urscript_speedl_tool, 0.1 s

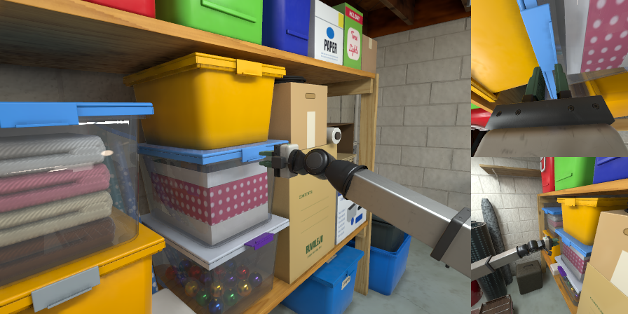R 90 136 795, -71 0 70, -1 100 0, 20. Camera 749, -1 16 99, 100 4 0

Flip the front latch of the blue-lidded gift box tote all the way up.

speedl(in_tool([0.044, 0.033, 0.141, 0.00, 0.00, 0.00]), a=5)
rq_move(201)
